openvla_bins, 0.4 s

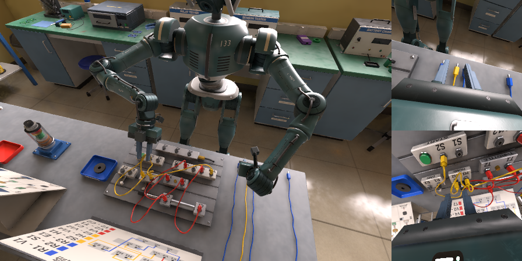R -198 99 692, -14 94 32, 96 21 -17, 26. L 229 139 767, 15 -11 98, 98 18 -13, 36. Base. Camera 710, 1 -67 -74

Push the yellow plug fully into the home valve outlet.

127 137 132 128 128 128 51 128 128 128 128 128 128 83 128 128 128
